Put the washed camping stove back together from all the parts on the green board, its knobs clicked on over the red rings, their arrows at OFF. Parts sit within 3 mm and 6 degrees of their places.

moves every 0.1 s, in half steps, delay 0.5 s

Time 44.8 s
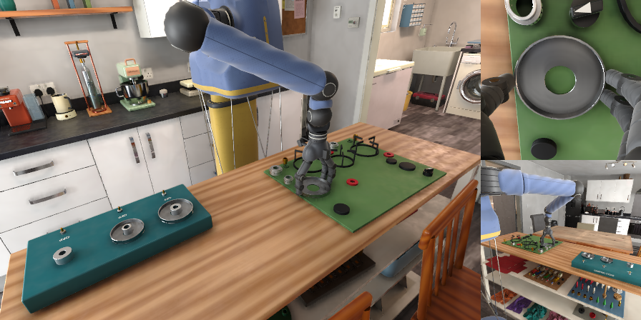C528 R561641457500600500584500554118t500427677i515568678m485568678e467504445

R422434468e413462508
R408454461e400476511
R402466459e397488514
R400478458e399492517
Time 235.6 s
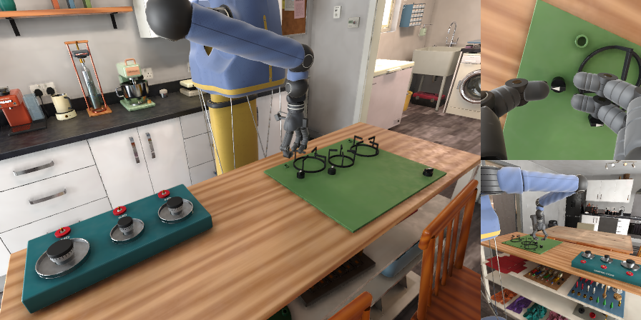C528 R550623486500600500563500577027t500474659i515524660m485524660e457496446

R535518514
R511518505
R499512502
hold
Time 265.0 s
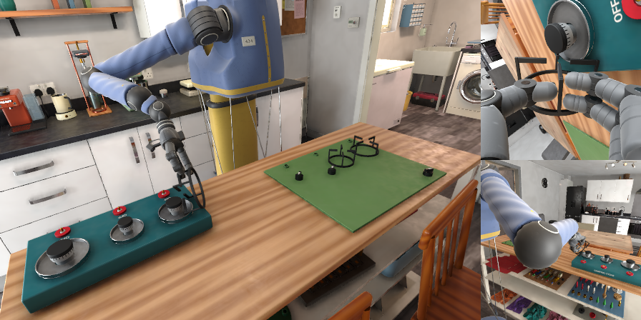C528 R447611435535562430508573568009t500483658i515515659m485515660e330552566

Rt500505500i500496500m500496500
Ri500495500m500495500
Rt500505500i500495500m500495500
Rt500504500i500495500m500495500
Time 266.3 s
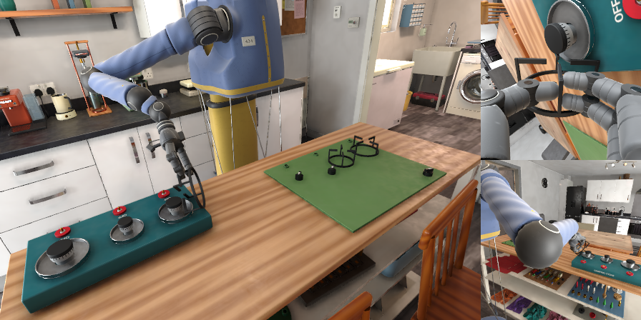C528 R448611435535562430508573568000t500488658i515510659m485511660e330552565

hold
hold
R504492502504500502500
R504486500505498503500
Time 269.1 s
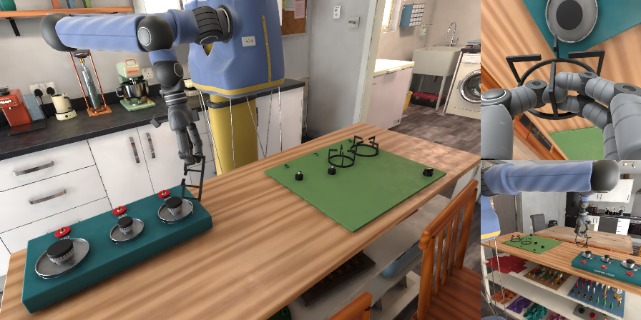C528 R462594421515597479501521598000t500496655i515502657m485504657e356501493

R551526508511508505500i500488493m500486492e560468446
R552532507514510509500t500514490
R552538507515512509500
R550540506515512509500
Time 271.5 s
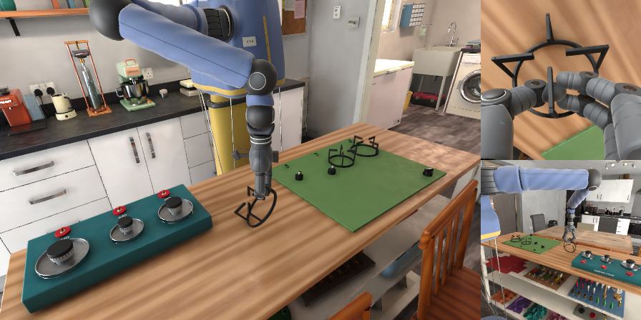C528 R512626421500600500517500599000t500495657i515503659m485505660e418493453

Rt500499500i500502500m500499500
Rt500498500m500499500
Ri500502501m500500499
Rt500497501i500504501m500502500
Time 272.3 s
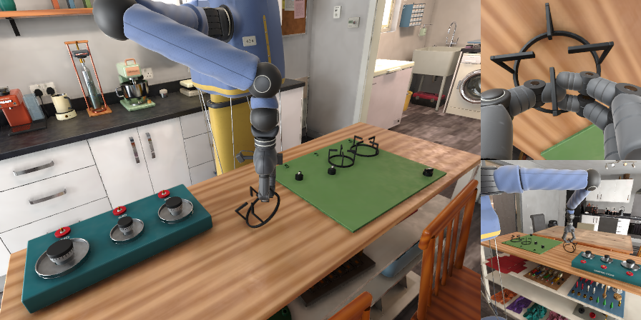C528 R515627420500600500517500599000t500494656i515504658m485505659e421494452

R501498503t500513492i500490494m500490494
R505500504t500518487i500485491m500485490
R510504502t500514490i500488493m500488492
R516508503t500506496i500495497m500494497
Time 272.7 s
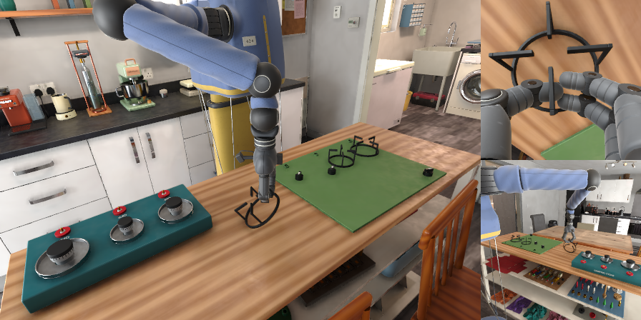C528 R514627420500600500517500599000t500491657i515507659m485507660e421494452

R521512503
R523516502t500504498i500496499m500496498
R523520502t500503499i500497500m500497499
R521522503t500505497i500494498m500494497
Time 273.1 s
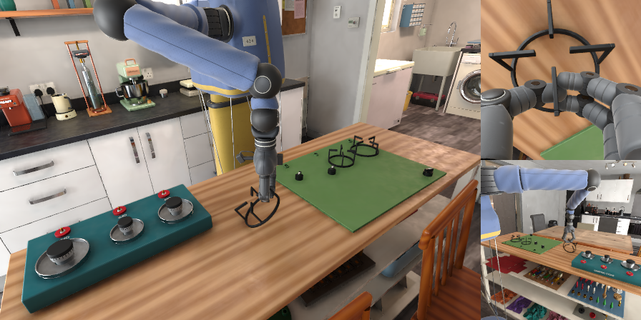C528 R515627421500600500517500599000t500496655i515504657m485504658e422494451

R519522502t500506497
R517520501
R514518504t500502500i500499500m500499500
R512516503t500507496i500493497m500493497
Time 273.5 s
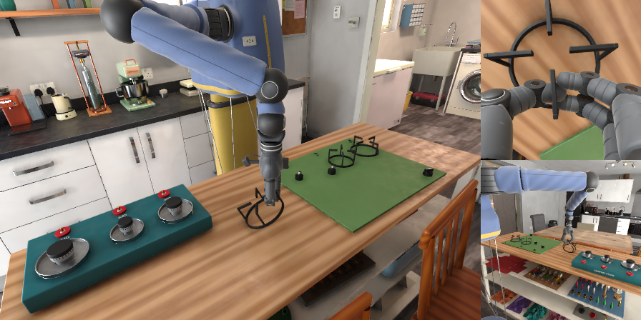C528 R520632420500600500517500599000t500495656i515505658m485504659e427496450

R510512502t500501500i500500499m500500499
R508512502t500508495i500492496m500492496
R507512503t500509494m500492495
R505512503i500491495m500491495e512506497
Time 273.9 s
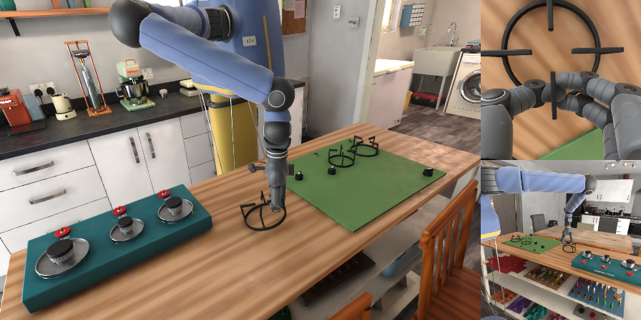C528 R523637420500600500517500599000t500495657i515504659m485504659e431499449

R505508503t500509494
R504506502
R503504504
Rt500497502i500503501m500503501
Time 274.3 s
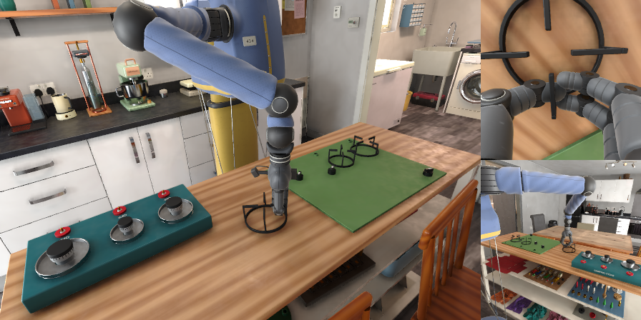C528 R525640420500600500517500599000t500495657i515504659m485504659e434501448

hold
Rt500499501i500501500m500501500
Rt500506497i500495497m500495497
Rt500508495i500494496m500493496
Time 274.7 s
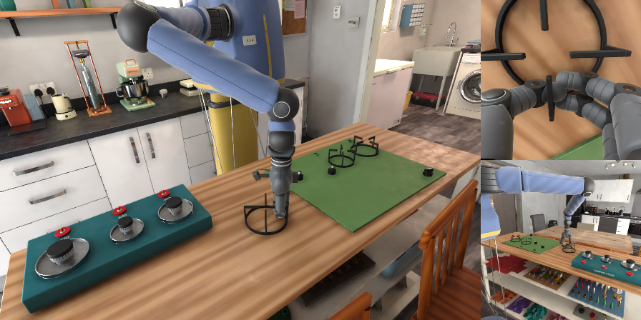C528 R526643420500600500517500599000t500495657i515503659m485503659e436502448

Rt500504497i500496497m500496497
Rt500499500i500499500m500500499
Ri500500499
Rt500502499i500499499m500498499
Rt500502499m500498499
Rt500499500i500500499m500500499
Rt500498501i500502501m500502501
Rt500498501
Ri500501500m500501500
hold
Rt500500501i500499500m500499500
Rt500501500m500499500
Rt500499500i500501500m500501500
R502496501500498500500t500493501i500506500m500506500
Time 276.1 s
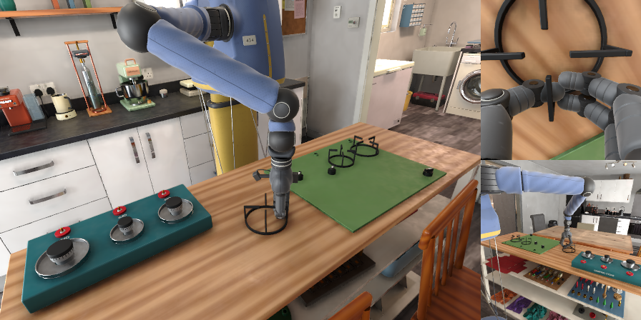C528 R526643420500600500517500599000t500493658i515506660m485506660e436502448

R501496498500496500500t500487501i500512500m500512500
R501494498500496500500t500487501i500513501m500513501
R501494498500494500500m500509500
R502492496499494502500i500504500m500504500
R502492496499494502500
R504492497500494500500
R501490498500494500500
R500486500500494500500
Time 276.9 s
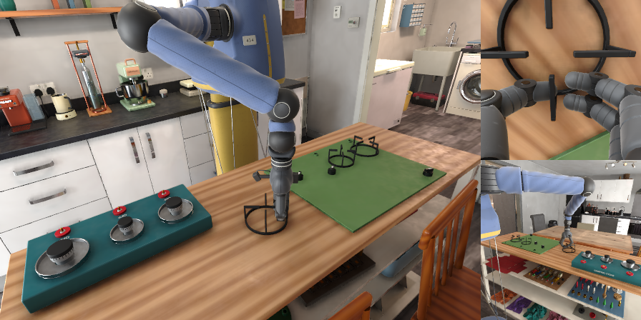C528 R526643420500600500515500599012t500482659i515516660m485516660e436502448

R502482501
R501480503
R501480503
R501482503
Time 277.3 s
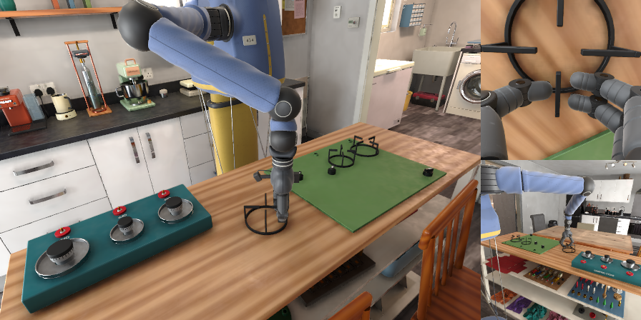C528 R527642418500600500510500599020t500478659i515520660m485520660e437501447

R501488503
hold
R501496503
hold
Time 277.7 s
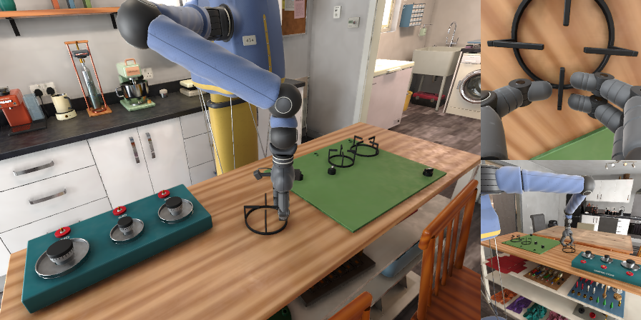C528 R527639418500600500507500600020t500478659i515520660m485520660e436499448

Rt500503500i500499500m500499500
Rt500507500i500495500m500495500
hold
Ri500495500m500495500
Rt500503500i500495500m500495500
Rt500503500i500495500m500495500
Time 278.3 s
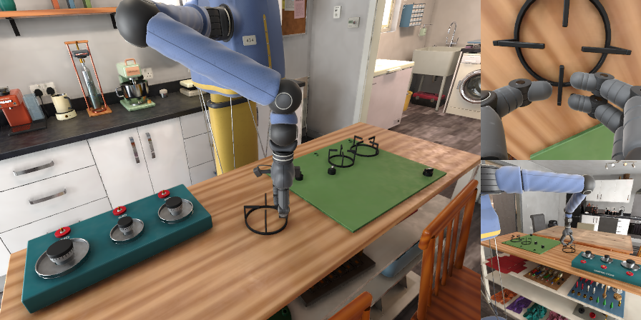C528 R527637418500600500507500600019t500479659i515520660m485520660e436499448

Rt500503500i500495500m500495500
Rt500498500i500495500m500495500
Rt500502498i500498499m500498499
Rt500508494i500495496m500495496
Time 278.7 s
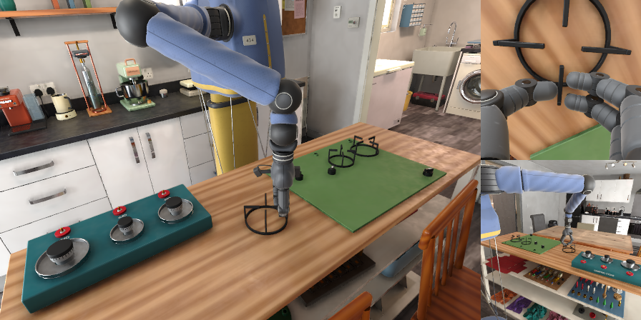C528 R527637418500600500507500600008t500485659i515515660m485515660e436499448

Rt500514491i500491494m500492494
Rt500514491i500490494m500490494
hold
Rt500513493i500489495m500490495
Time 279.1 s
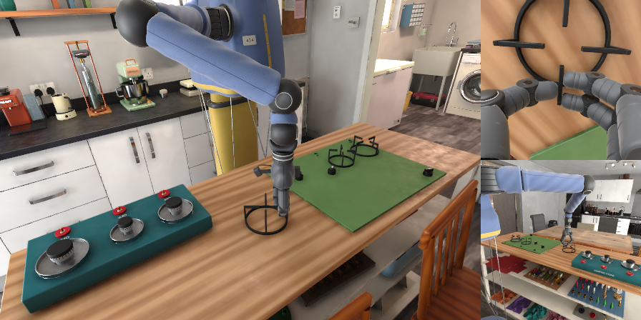C528 R527637418500600500507500600003t500485659i515510660m485510661e436499448

hold
hold
hold
R501492503
R501484503
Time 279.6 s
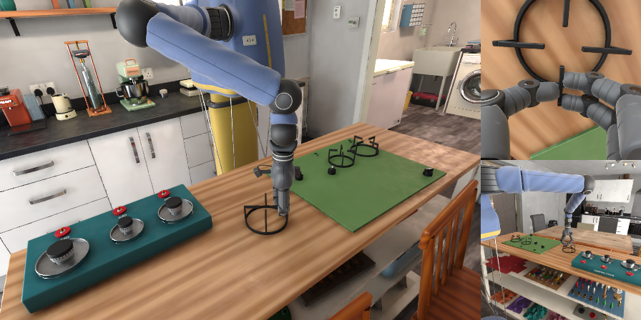C528 R527637418500600500507500600000t500488657i515510659m485510659e436499448

R501476503
R501470503
R499468502
R498470504i500488492
hold
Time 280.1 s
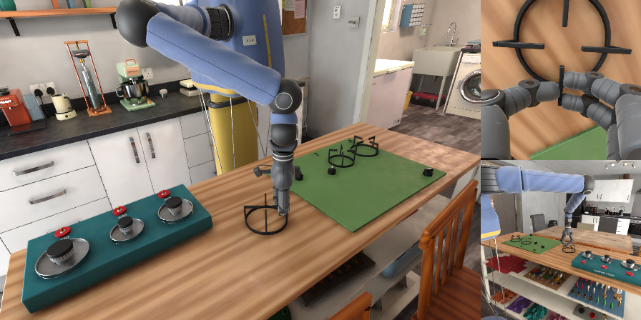C528 R527637418500600500507500600000t500488658i515510660m485510659e436498448

R501490503
hold
hold
R500480504e502490501
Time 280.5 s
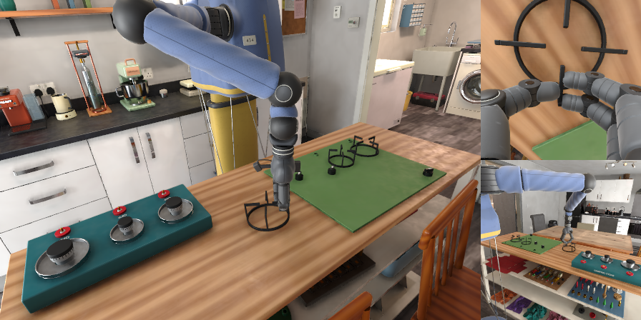C528 R527632418500600500507500600000t500489658i515510661m485510659e434496448

R498460504e496480503
R489434499501500503500e491472505
R475420493504500506500e486464507
R451422486504502506500e475462511
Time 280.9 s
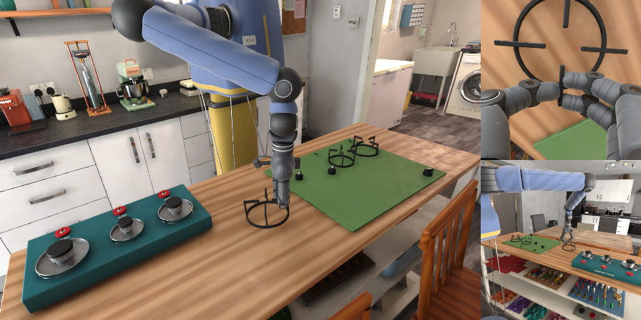C528 R527630418500600500507500600000t500489658i515510660m485510659e434495448

R429432478506502507500
R412446472506502507500
R402462470505502509500
R398476468505504509500
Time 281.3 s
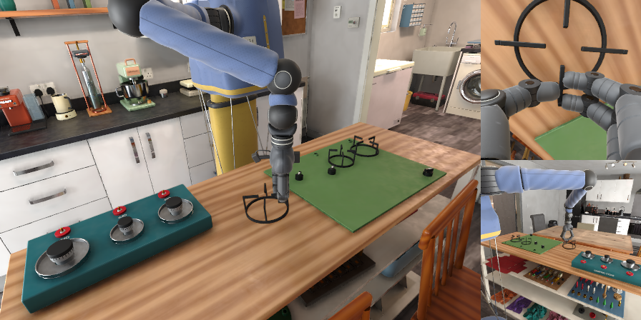C528 R525623417500600500507500600000t500489658i515510660m485510659e432491449

R398482468506504507500t500512493i500487491e457496516
R400488469e455500516
R397492470500502504500e447508519
R395494469498504504500e446510521
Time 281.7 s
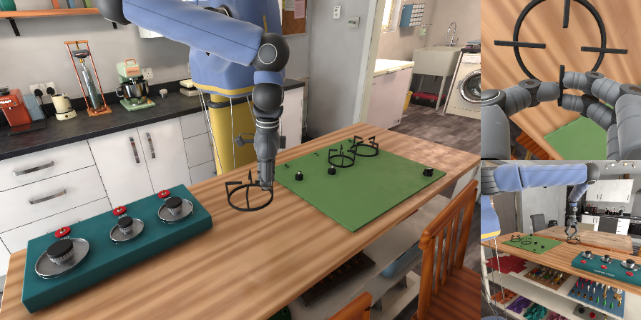C528 R509608412496600504509496600000t500489658i515510660m485510659e419484453

R397496470499504502500e450510521
R399496471e452510522
R398494468499502502500e458510520
R398494468499504502500e463510518
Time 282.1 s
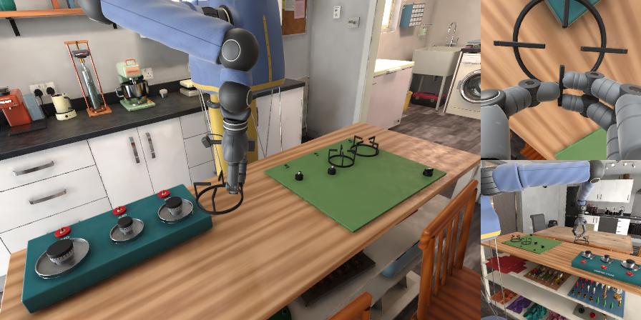C528 R490606405493599507511494599000t500488658i515510660m485510659e411483457

R397496470e466512517
R397496470498502504500e467512518
R397494470498504504500e473510516
R397494470499504502500e479510512
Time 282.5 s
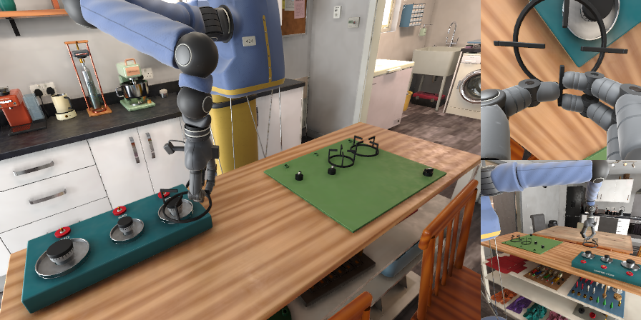C528 R464606397493599507513494599000t500488658i515510660m485510659e395486464

R397494470e482508511
R398496468499502502500
R398498468498504504500
R397502470
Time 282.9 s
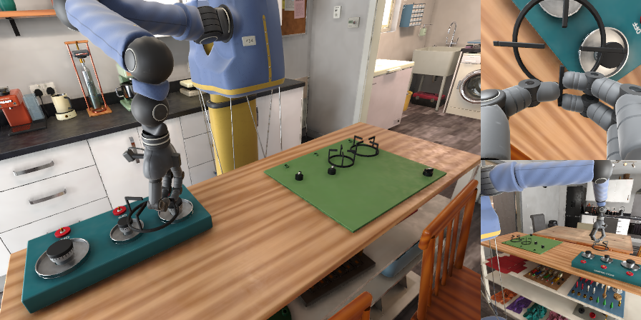C528 R442606389493599507515494599000t500488658i515510660m485510659e386488468

R399506471499502502500
R401512471499502502500e514514489
R407520472e524512482
R431528479498502504500
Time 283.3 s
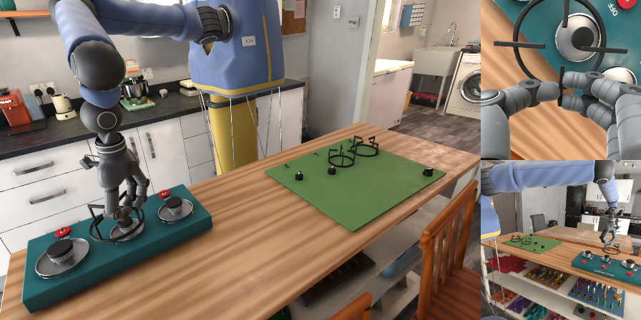C528 R422606383493599508517494598000t500488658i515510660m485510659e382489471

R455536488
R480530495e515532487
R495520502e511532490
R499508506e511520492
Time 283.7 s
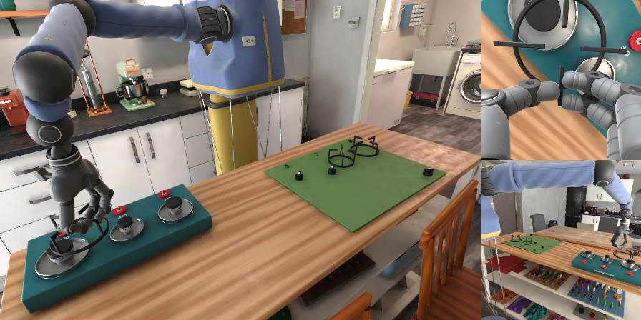C528 R400608376493599508519493598000t500488658i515510660m485510659e381492471

R502500505e513508491
Ri500487490m500490496
hold
hold
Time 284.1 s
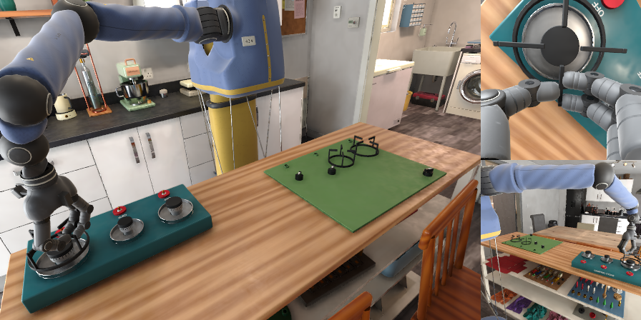C528 R389616371493599508520494598000t500488658i515510660m485510659e383495469

hold
R501494503500500500500
R501494503498500499500
R501498503
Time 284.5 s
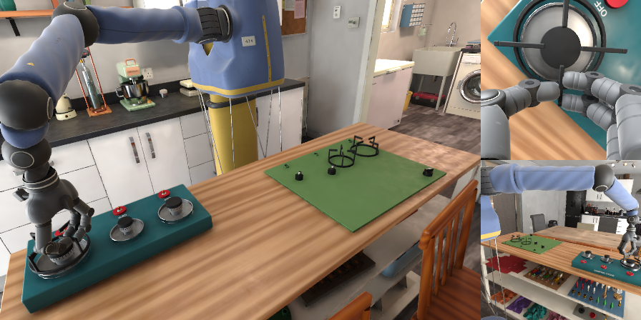C528 R389618372492599507520494598000t500488658i515510660m485510659e383497470

R500502504
R503504504
R503506504
R500506504
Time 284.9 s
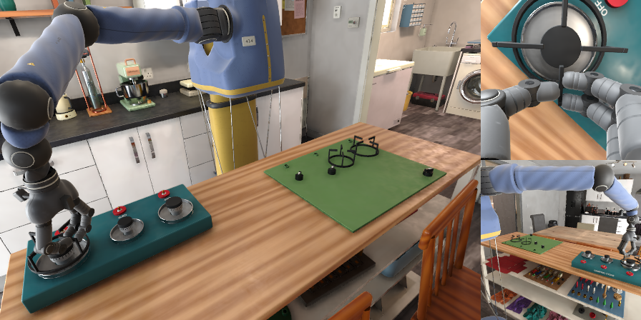C528 R389618372492599507520494598000t500488658i515509659m485510660e383497470

R500506504
R500506504
R500506504
R500506504
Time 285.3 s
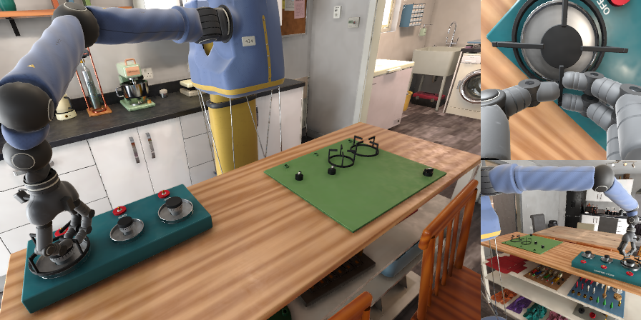C528 R389619371493600507520495598000t500488658i515509659m485510660e382498470

R503504504
R503500504
hold
hold
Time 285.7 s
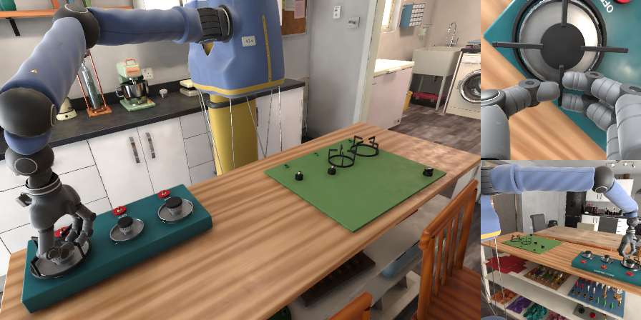C528 R389622371493600507520495598000t500488658i515509659m485510660e383499469

hold
hold
hold
R499494506
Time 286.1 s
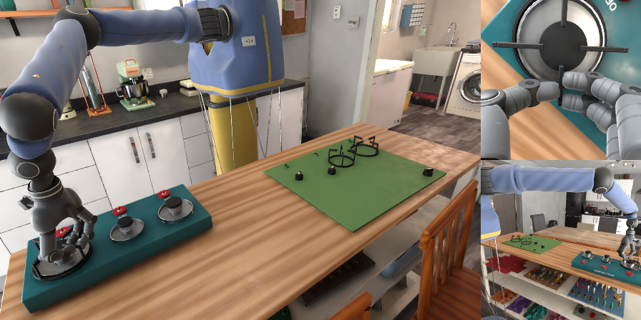C528 R389624371493600507520495598000t500488658i515509659m485510660e383499469

hold
hold
hold
R503494504
R505494504
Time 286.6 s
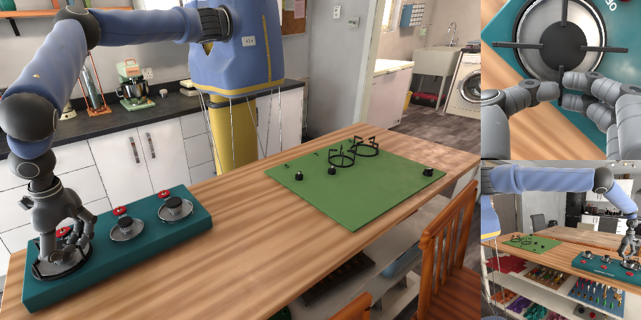C528 R389624371493600507520495598000t500488658i515509659m485510660e383499469

hold
Rt500511494m500489494
hold
hold
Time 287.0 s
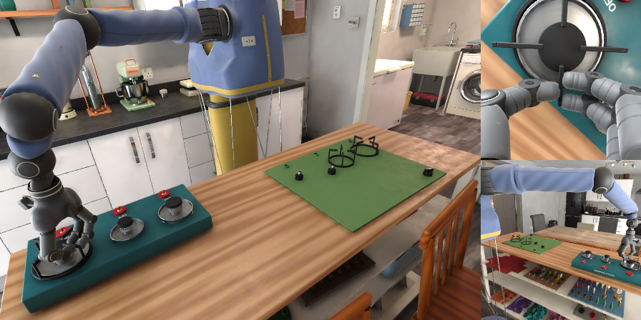C528 R389624372493600507520495598000t500488658i515509659m485510660e383499469

Rt500506497i500493496m500495498
Rt500500499i500499500m500500501
Rt500499499i500501500m500502500
Rt500498500i500503500m500503500
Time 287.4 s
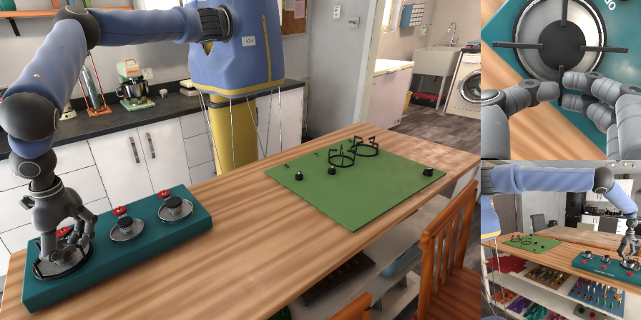C528 R390624372493600507520495598000t500488658i515509659m485510659e383499469

Rt500497499i500504499m500504499
Rt500492500i500508500m500508500
Rt500489500i500511500m500511500
Rt500492500
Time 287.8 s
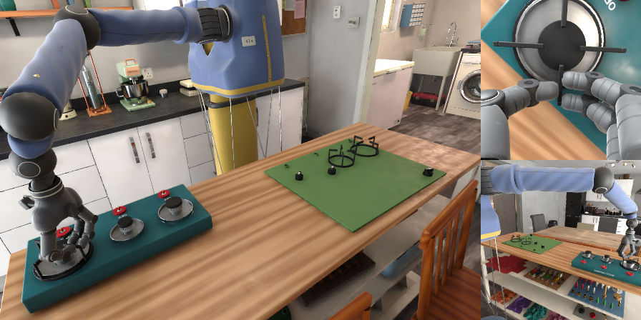C528 R390624372493600507520495598001t500486659i515510660m485510660e383499469

Rt500496500i500506500
hold
Rm500501500
hold
hold
